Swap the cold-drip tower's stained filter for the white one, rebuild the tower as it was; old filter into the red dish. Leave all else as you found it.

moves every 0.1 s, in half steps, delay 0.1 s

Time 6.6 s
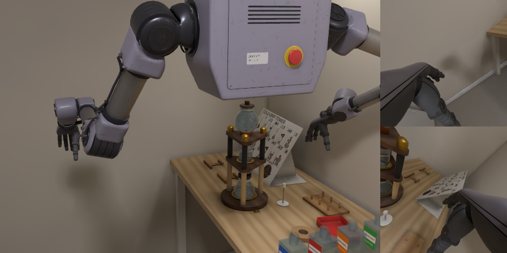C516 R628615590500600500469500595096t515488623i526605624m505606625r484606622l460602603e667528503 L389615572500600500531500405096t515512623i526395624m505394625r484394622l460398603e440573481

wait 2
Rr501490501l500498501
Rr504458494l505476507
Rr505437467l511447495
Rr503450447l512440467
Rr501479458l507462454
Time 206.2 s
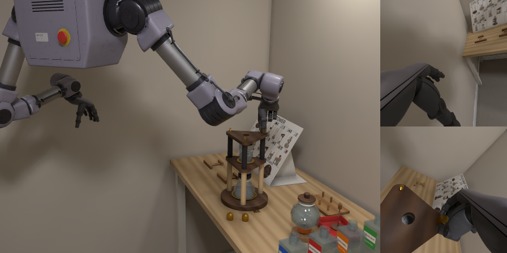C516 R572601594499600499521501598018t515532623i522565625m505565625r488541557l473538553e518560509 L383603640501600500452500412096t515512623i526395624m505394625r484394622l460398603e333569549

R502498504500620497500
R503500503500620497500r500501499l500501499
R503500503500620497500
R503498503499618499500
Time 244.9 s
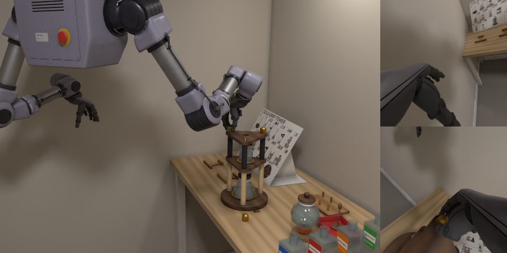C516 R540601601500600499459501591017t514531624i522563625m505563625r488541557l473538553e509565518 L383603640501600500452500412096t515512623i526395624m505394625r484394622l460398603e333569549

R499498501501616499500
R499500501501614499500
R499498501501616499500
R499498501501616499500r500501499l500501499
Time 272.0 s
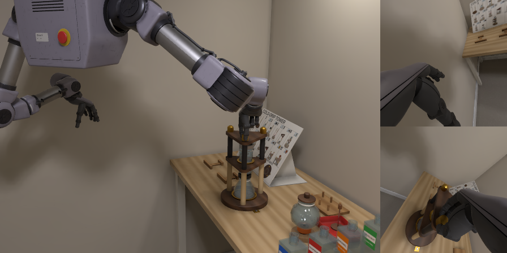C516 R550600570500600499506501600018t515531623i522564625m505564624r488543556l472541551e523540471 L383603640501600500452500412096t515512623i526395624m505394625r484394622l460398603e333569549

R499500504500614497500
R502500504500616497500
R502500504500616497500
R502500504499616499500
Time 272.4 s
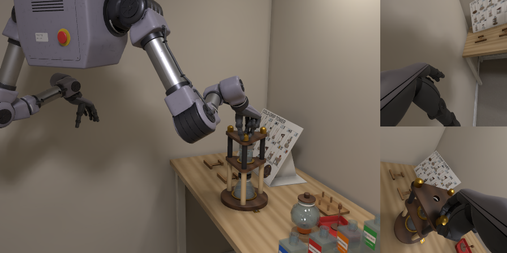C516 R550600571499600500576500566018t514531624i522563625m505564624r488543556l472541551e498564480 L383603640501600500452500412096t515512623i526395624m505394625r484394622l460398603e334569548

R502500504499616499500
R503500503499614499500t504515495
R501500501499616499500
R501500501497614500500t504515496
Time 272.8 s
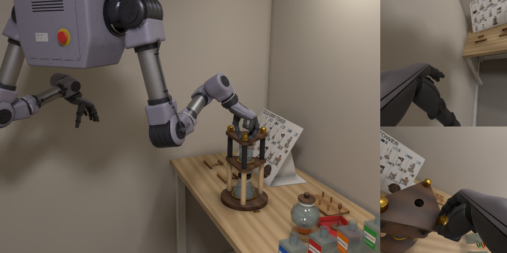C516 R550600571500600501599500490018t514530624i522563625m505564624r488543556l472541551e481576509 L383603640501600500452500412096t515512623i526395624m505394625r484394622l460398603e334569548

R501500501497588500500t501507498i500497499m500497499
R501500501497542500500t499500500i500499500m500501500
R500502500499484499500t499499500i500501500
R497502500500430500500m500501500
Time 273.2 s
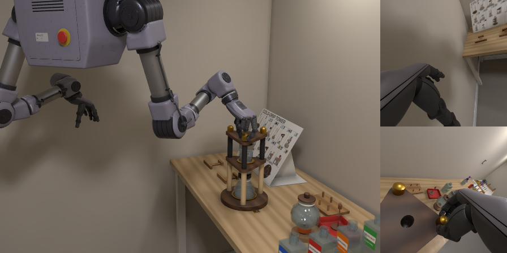C516 R551600571500600500577500437019t514530624i522563625m505565625r488543556l472541551e483575525 L383603640501600500452501412096t515512623i526395624m505394625r484394622l460398603e334569548

R497502497499396501500t500499500i500501500
R497500497500386500500t500499500i500502500m500501500
R499498499500386500500t500497500i500503500m500503500
R499498499500384500500i500502500m500502500
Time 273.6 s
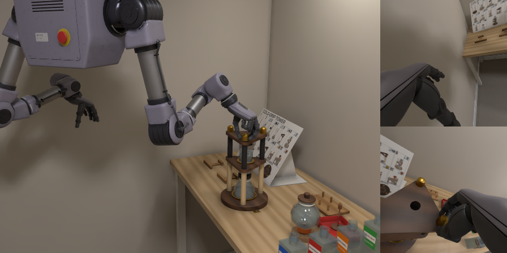C516 R551601571500600500600500492023t514528624i522565625m505566625r488543556l472541551e481576508 L383603640501600500452500412096t515512623i526395624m505394625r484394622l460398603e333569549

R500498500501386501500r500499502l500499501
R499498499501386501500t501499500i500501500r500499505l500499504
R497498497501386501500t501499500m500501500r500497506l500499504
R499500499501384501500i500502500r500498506l500499505
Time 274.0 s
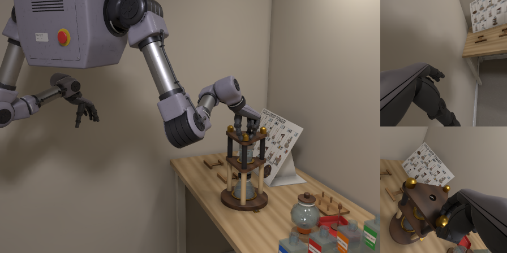C516 R550601571500600499574501567027t514526624i522567625m505568625r488542558l472540553e498564481 L383603640501600500452500412096t515512623i526395624m505394625r484394622l460398603e333569549

R500500497503388503500r500499505l500499504
R501498499502396504500l500499503
R503498497500398503500r500500502l500499502
R504498498501400501500
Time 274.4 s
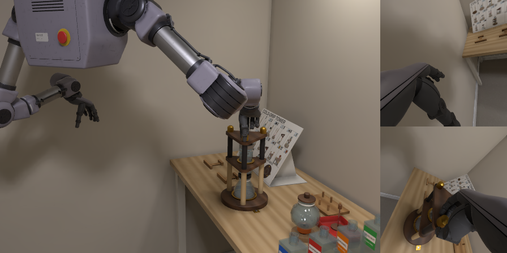C516 R550601570500600499504501600029t514525624i522569625m505569625r489540565l473538558e522541471 L383603640501600500452500412096t515512623i526395624m505394625r484394622l460398603e333569549

R503498500501396501500t501501500m500499500r500500501
R501496501500390503500t501504500i500497500m500496500
R500496503500386503500
R501498501500382503500i500497500m500496500
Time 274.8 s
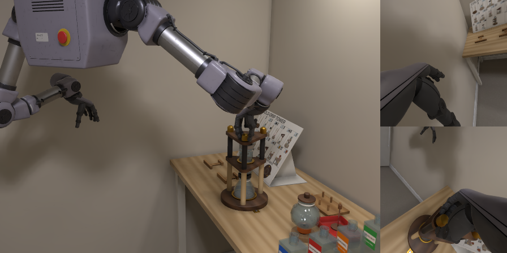C516 R551601570501600500438501578027t515526624i522569625m505568625r489540566l473538559e527544484 L383603640501600500452500412096t515512623i526395624m505394625r484394622l460398603e334569548

R501498501499394501500t500503500i500497500m500501500
R499498501496432502500i500497500m500501500
R500498500497482500500t500498500i500496500
R500500497497544500500t500502500i500499500m500498500
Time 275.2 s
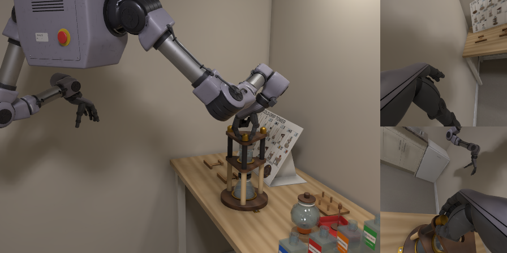C516 R551600570500600501402500520022t515529624i522565625m505567625r489540566l473538559e524554507 L383603640501600500452501412096t515512623i526395624m505394625r484394622l460398603e334569548

R499500499499590499500t501509498i500498499m500495499r500500498l500500499
R499498499500610500500t501513497i500496499m500494498r500500497l500500497
R499498501501616501500t501513496i500494498m500493497
R499500501503612500500t501513496i499493498m500493497r500500497
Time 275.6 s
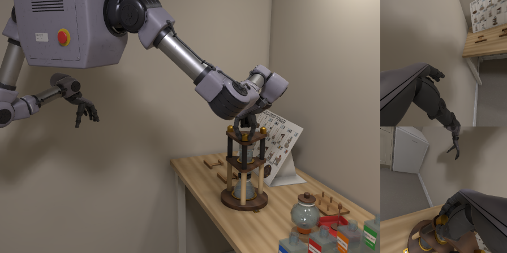C516 R551601570501600499423502564019t515531624i522565625m505565625r489540564l473538558e526548491 L383603640501600500452500412096t515512623i526395624m505394625r484394622l460398603e333569549

R499500501503608500500t502513496r500500497l500500498
R497498503503604500500l500500498
R497498503503604500500r500500497l500500498
R497498503503606497500l500501498
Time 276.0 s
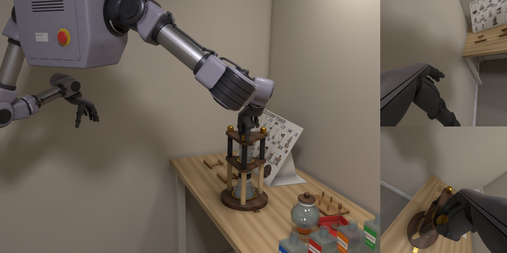C516 R550601570500600498490501599018t515531624i522565625m505565625r489540561l473538555e525539472 L383603640501600500452500412096t515512623i526395624m505394625r484394622l460398603e333569549

R499498504503612497500
R500498506501616499500r500501498l500501498
R502498504501616499500
R502498504499618499500
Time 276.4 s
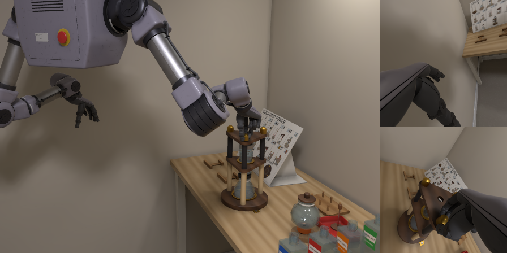C516 R550601570499600500562500579018t515531624i522564625m505565625r488541558l473539553e505558475 L383603640501600500452500412096t515512623i526395624m505394625r484394622l460398603e334569548

R503498503499616499500t502514496r500501499l500501499
R503498503499614499500
R503498503497614497500
R503498503497616500500
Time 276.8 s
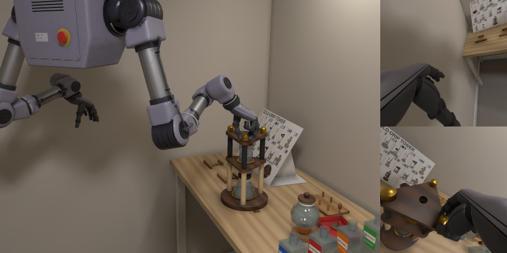C516 R550601571499600501600500509018t515531624i522564625m505564624r488542557l472540551e483575501 L383603640501600500452500412096t515512623i526395624m505394625r484394622l460398603e334569548

R501496501497614500500t502513496i500495498m500495498r500501499
R501496501497582500500t501506498i500498499m500498499
R501498501t501500500i500501500m500499500r500499500
R500498500497476500500t500499500m500500499r500499501
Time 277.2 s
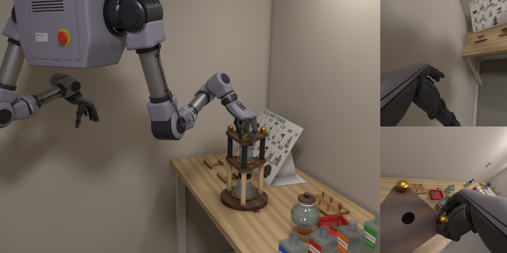C516 R551601571500600501579500439019t515531624i522564625m505565625r488543556l472540551e482575524 L383603640501600500452501412096t515512623i526395624m505394625r484394622l460398603e334569548

R500500500499424501500t500499500i500501500m500501500
R499500499499394501500i500501500
R497500497500388500500t500498500i500502500m500502500
R499500499500386500500t500498500
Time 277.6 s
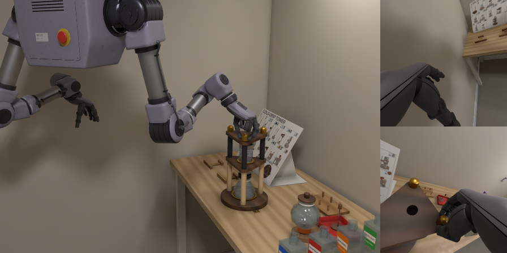C516 R551601571500600500597500475022t515528624i522565625m505566625r488542557l472540551e481576514 L383603640501600500452500412096t515512623i526395624m505394625r484394622l460398603e333569549

R499500499500386500500m500501500
R499500499501386501500
R497500497501386501500
R497500497501384501500t500499500i500501500m500501500r500499504l500499504
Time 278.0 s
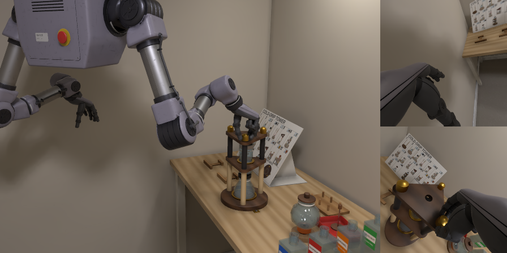C516 R550601571501600499585500553026t515526624i522567625m505568625r488542557l472540551e492569487 L383603640501600500452500412096t515512623i526395624m505394625r484394622l460398603e333569549

R499498499502384504500t500498500r500499505
R500500497502386504500i500502500r500498506l500499505
R503500497500394503500i500501501m500501501r500499505l500499504
R503500497500396503500r500500504l500499504
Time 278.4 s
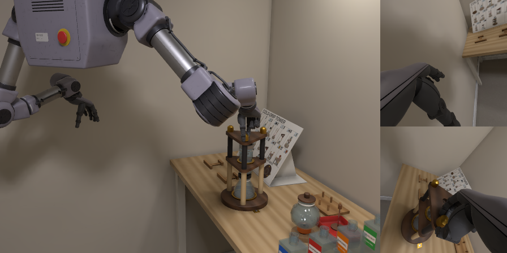C516 R550601570501600499520501598028t515525624i522568625m505568625r489540562l473539555e518545471 L383603640501600500452500412096t515512623i526395624m505394625r484394622l460398603e333569549

R503498500500398503500
R504496501500394503500t500502500i500498500m500497500
R501498501500390503500t500504501i499494500m500495500r500500501
R500498500500384503500m500495500
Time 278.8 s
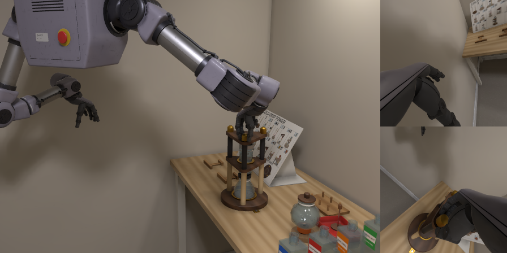C516 R551601570501600499450502587029t515525624i522569626m505569625r489540566l473538559e527542480 L383603640501600500452500412096t515512623i526395624m505394625r484394622l460398603e334569548

R500498500500384503500t500505500i500499500m500495500
R501498501497400503500t500502499i500497499m500499499
R500498500497438503500t501506498i500494498m500496498r500500499l500500499
Rt501512496i499491497m500494497r500500497l500500497
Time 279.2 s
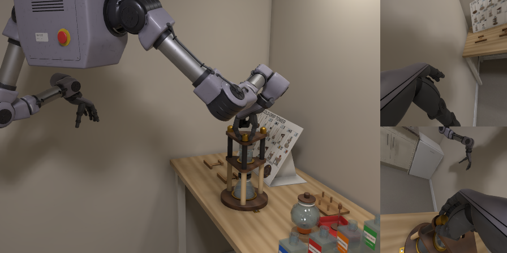C516 R551601570501600501404500527021t515529625i522566626m505565626r489540566l473538559e525553505 L383603640501600500452501412096t515512623i526395624m505394625r484394622l460398603e334569548

Rt501515496i499491498m500493498
R500498500t502512497i500494499m500495498r500500497
Rt502511497r500500497l500500498
Rl500500498
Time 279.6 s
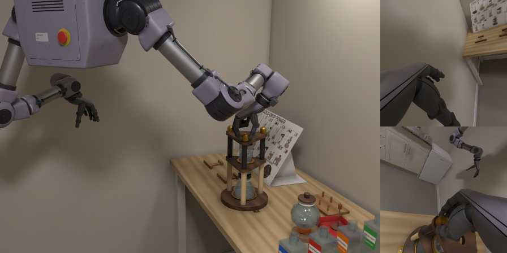C516 R551601570500600500402500518018t514530624i522563625m505563625r489540563l473538556e524554509 L383603640501600500452500412096t515512623i526395624m505394625r484394622l460398603e334569548

Rr500500497l500500498
Rl500501498
Rr500501497l500501498
hold
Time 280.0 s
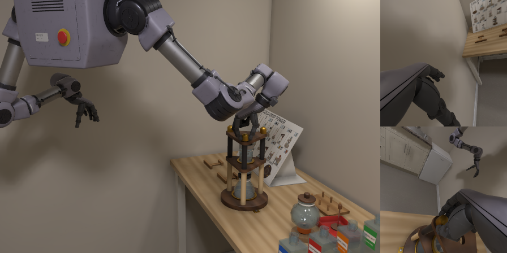C516 R551601570500600500402500518018t515530624i522563626m505563625r489540559l473538554e524554509 L383603640501600500452500412096t515512623i526395624m505394625r484394622l460398603e334569548

Rr500501498l500501498
hold
Rr500501498
R500498500500502500500l500501499
R499498499500536500500t502514496i499493498m500494498r500501499
R499498499499580499500t502516495i499491497m500493497
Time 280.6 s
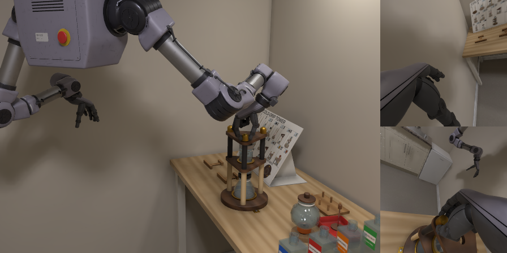C516 R551601570500600500402500518018t515530624i522563626m505563625r488542556l472540551e524554509 L383603640501600500452500412096t515512623i526395624m505394625r484394622l460398603e334569548

R499498499500608500500t502518494i499490497m500492497
R499498499501614499500t503520493i499489496m500490496
R499498499501614499500t503522493i499488497m500489496
R497498500501610499500i499488496
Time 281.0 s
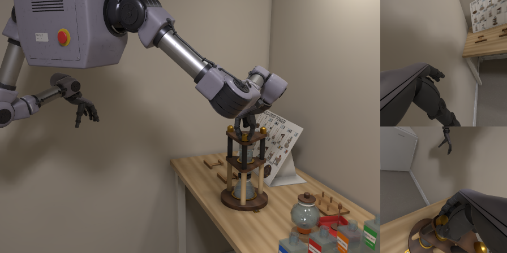C516 R551601570500600499433501574017t514531624i522563625m505563625r488543556l472540551e527545486 L383603640501600500452500412096t515512623i526395624m505394625r484394622l460398603e333569549

R497498500503604500500t504521493
R497498503504602498500i499487496
R497498503503606500500
R497498503501610499500
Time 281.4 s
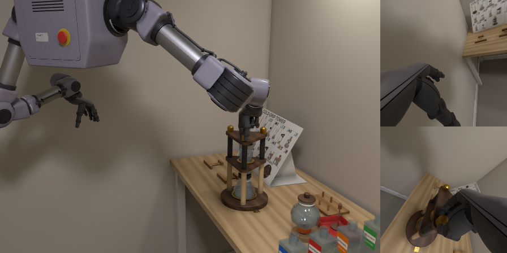C516 R550601570500600499502501600017t514531624i522563626m505563625r488543556l472540551e523540471 L383603640501600500452500412096t515512623i526395624m505394625r484394622l460398603e333569549

R497498503501614499500
R500498503501618499500
R500498503500618497500
R500498503499618499500t503520493i499489496m500490495
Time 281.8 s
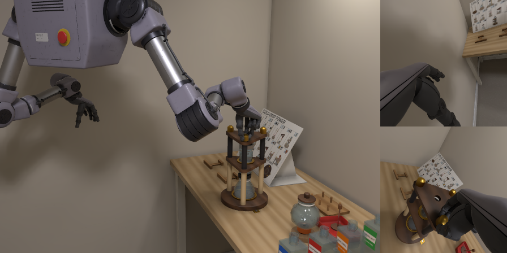C516 R550601571499600500572500569017t515531624i522563626m505563625r488543556l472540551e500562479 L383603640501600500452500412096t515512623i526395624m505394625r484394622l460398603e334569548

R500498503499618499500
R500498503499618499500t503519494m500491496
R500496503499616499500t503521493m500490496
R500496503497614500500
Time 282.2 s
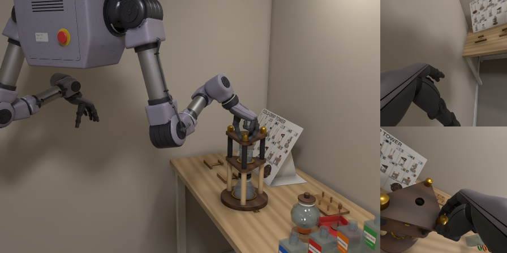C516 R550601571500600501600500493017t515530624i522563625m505563625r488543556l472540551e481576507 L383603640501600500452500412096t515512623i526395624m505394625r484394622l460398603e334569548

R500496503497596500500t502512497i499493498m500494498
R500498503497552500500t500501500i500499500m500499500
R499498501499496499500t500499500i500501500m500500499
R499500501500440500500m500501500
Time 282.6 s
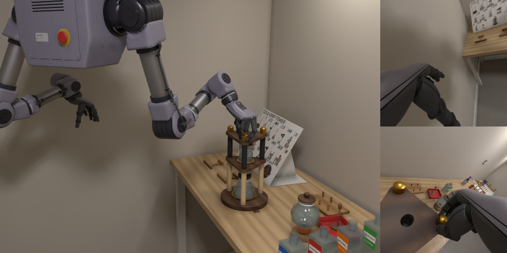C516 R551601571500600500578500437019t514530624i522564626m505564625r488543556l472540551e483575525 L383603640501600500452501412096t515512623i526395624m505394625r484394622l460398603e334569548

R497500500500402500500t500499500i500501500
R499500499500388500500m500500499
R499500499500388500500t500496499i500504499m500504499
R499500499500384500500t500496500i500505500m500505500r500498504l500498504
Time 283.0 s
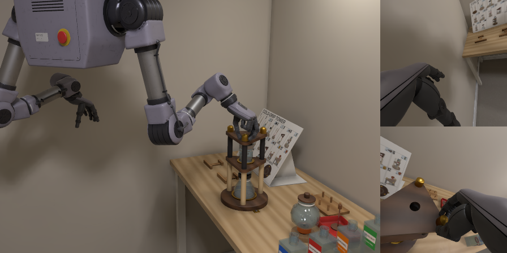C516 R550601571500600500599500489022t514528625i522565626m505566625r488543556l472540551e481576509 L383603640501600500452500412096t515512623i526395624m505394625r484394622l460398603e333569549

R499498499500386500500i500504500r500499505l501497505
R497498497501386501500t501499500i500501500m500501500r500499505l501498506
R497500497501384501500r500499506l500499505
R497500497500386503500m500499500r500499505
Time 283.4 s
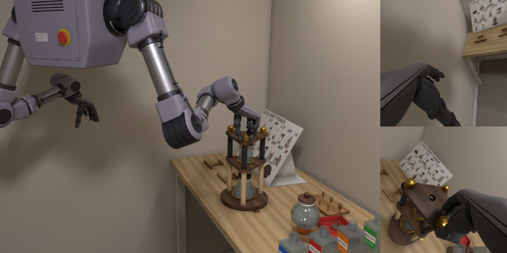C516 R550601571501600499576500565030t514524624i522570625m505570625r488541560l473538556e497565482 L383603640501600500452500412096t515512623i526395624m505394625r484394622l460398603e333569549

R500500497500390503500r500499504l500500502
R503500497502392504500
R506500497502398504500
R506498500500398503500
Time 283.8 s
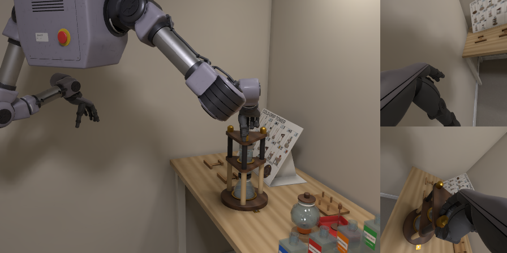C516 R550601570501600499507501600029t515525624i522569625m505569625r489540566l473537559e521542471 L383603640501600500452500412096t515512623i526395624m505394625r484394622l460398603e333569549

R504498498500396503500i500499500m500499500
R500498500500392503500t500504500i500496500m500495500
R500498500500388503500i500496500
R501498501499388501500i500495500m500495500
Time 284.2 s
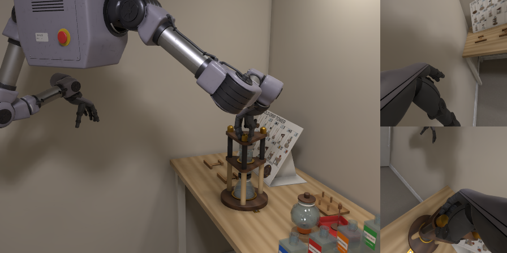C516 R551601570501600500437501578027t515525624i522568625m505568625r489540566l473537559e527544484 L383603640501600500452500412096t515512623i526395624m505394625r484394622l460398603e334569548

R501498501499394501500t500503500i500495500m500499500
R500498500497428503500t500503500i500499500m500501500
R500498500496478502500i500498499m500498499
R501500499497538500500t501512497i500494498m500493498r500501498l500500498
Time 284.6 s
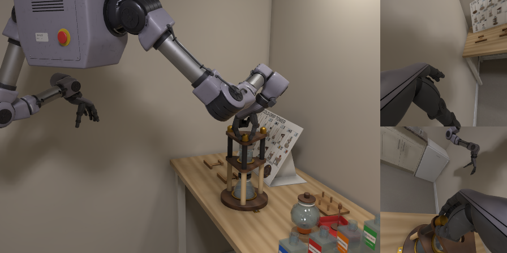C516 R551601570500600502402500521022t515528624i522564626m505565625r489540566l473537559e524554507 L383603640501600500452501412096t515512623i526395624m505394625r484394622l460398603e334569548

R499500499499586499500t502520494i499490497m500489496r500500497
R498500496500610500500t502522492i499489496r500500497l500500497
R497500497500616500500t503522493i499487497m500489496r500500497
R499500499501610501500r500500497l500500498
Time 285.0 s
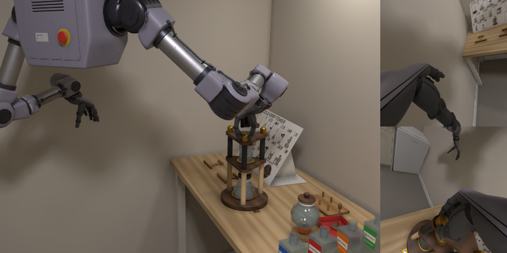C516 R551601570501600500423501563018t514530624i522564625m505563625r489540563l473537557e526548491 L383603640501600500452500412096t515512623i526395624m505394625r484394622l460398603e333569549

R497500500501606501500t505521493r500500497l500500498
R497500500501604501500i499488496r500500497l500500498
R496500502503604500500
R496500502501606499500r500501497l500501498
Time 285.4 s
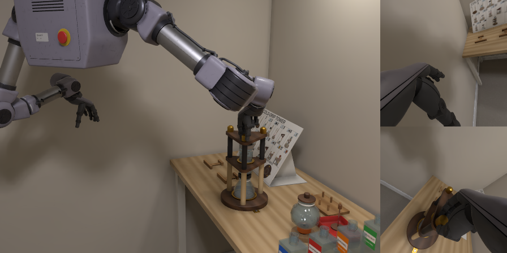C516 R550601570500600499488501599018t514530624i522563626m505563625r489540559l473537554e525539473 L383603640501600500452500412096t515512623i526395624m505394625r484394622l460398603e333569549

R497500503501612499500
R499500501501616499500
R499498501501616499500r500501499l500501499
R500500503499618499500
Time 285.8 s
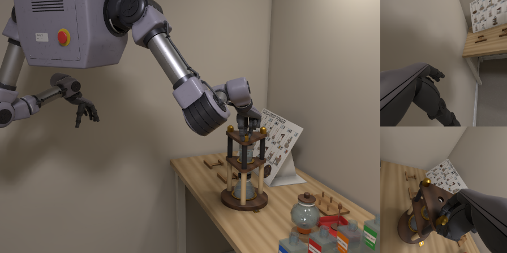C516 R550601571500600500560500580017t514530624i522563625m505563625r488541557l473538553e505558475 L383603640501600500452500412096t515512623i526395624m505394625r484394622l460398603e334569548

R501500501499618499500
R500498503499616499500m500488495r500501500l500501499
R499498501499618499500
R500498503497616500500
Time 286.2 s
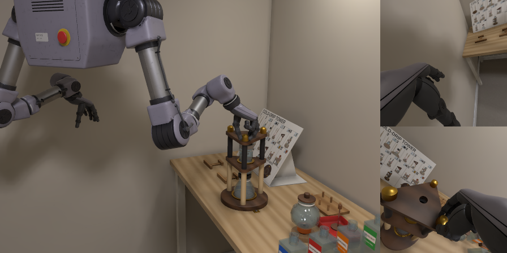C516 R550601571500600501599500511017t515530624i522563625m505563625r488542556l472539552e483575501 L383603640501600500452500412096t515512623i526395624m505394625r484394622l460398603e334569548

R501498501497616500500t504520493i499489496m500489495
R499498501499586499500t502510497i500495498m500495498
R499500501499542499500t499500500i500501500m500500501
R499500501500484500500t500499500m500501500
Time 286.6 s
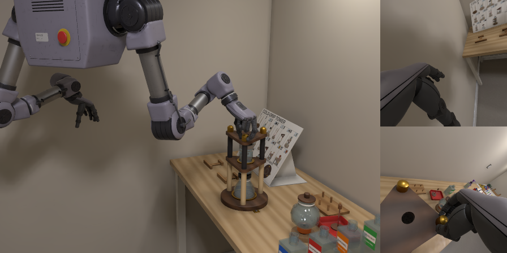C516 R551601571500600500580500440018t515530624i522563625m505563625r488543556l472540551e482575523 L383603640501600500452501412096t515512623i526395624m505394625r484394622l460398603e334569548

R499500501499430501500t500499500
R497500500499398501500t500499500i500501500m500500499
R497500497500388500500t500498500m500500499
R499500499501386499500t500495500i500505500m500504499r500499501l500499501
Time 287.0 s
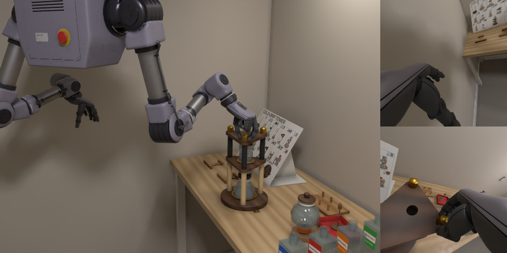C516 R550601571500600500596500474022t515528624i522565626m505566626r488543556l472540551e480576514 L383603640501600500452500412096t515512623i526395624m505394625r484394622l460398603e333569549

R499500499500384500500t500496500m500505499r500498505l500499504
R499498499501386501500t500498500i500503500m500504500r500499505l501498505
R499498499501386501500m500501500r500499506l500498505
R498500496501384501500r500499505l500499504
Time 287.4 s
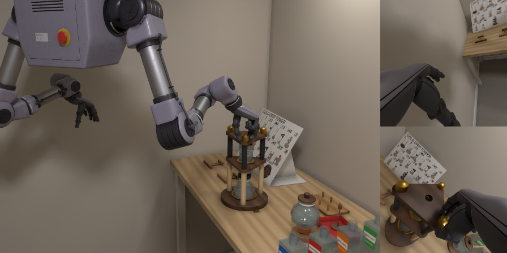C516 R550601571501600499586500551030t515524624i522570626m505570625r488541560l473539555e492569488 L383603640501600500452500412096t515512623i526395624m505394625r484394622l460398603e333569549

R499500499500386503500m500499500r500499504l500500503
R500500497500388503500
R503498497502394504500r500500501l500500501
R504500496500398503500
